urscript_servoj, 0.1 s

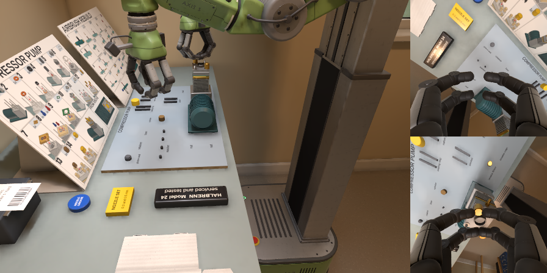R joints -23 -34 71 76 126 150 -63, 370 -41 1001, -6 11 -99, -89 -46 0, 10, tips 18 -13 131, 18 13 131, -18 6 130, -18 -6 130. L joints 6 -14 65 61 121 147 -115, 490 238 1007, 0 0 -100, 65 -76 0, 15, tips 19 15 131, 18 -16 131, -18 -15 130, -18 15 130. Torso joints 830. Base. Camera 389 846 1278, -4 -83 -55, -100 5 0
servoj([-0.4050, -0.5993, 1.2404, 1.3343, 2.1938, 2.6171, -1.1034]) # right
rq_move(235) # right
set_thumb([0.018, -0.013, 0.131]) # right
set_index([0.018, 0.013, 0.131]) # right
set_middle([-0.018, 0.006, 0.130]) # right
set_ring([-0.018, -0.006, 0.130]) # right
servoj([0.0981, -0.2374, 1.1370, 1.0617, 2.1036, 2.5665, -2.0009]) # left
rq_move(225) # left
set_thumb([0.019, 0.015, 0.131]) # left
set_index([0.018, -0.016, 0.131]) # left
set_middle([-0.018, -0.015, 0.130]) # left
set_ring([-0.018, 0.015, 0.130]) # left
set_torso([0.830])
set_base([0.000, 0.000, 0.0000])

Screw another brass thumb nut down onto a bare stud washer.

servoj([-0.4080, -0.5204, 1.0661, 1.4928, 2.1744, 2.6267, -0.5946]) # right
rq_move(255) # right
set_thumb([0.019, -0.006, 0.127]) # right
set_index([0.018, 0.002, 0.125]) # right
set_middle([-0.018, -0.001, 0.125]) # right
set_ring([-0.018, 0.001, 0.126]) # right
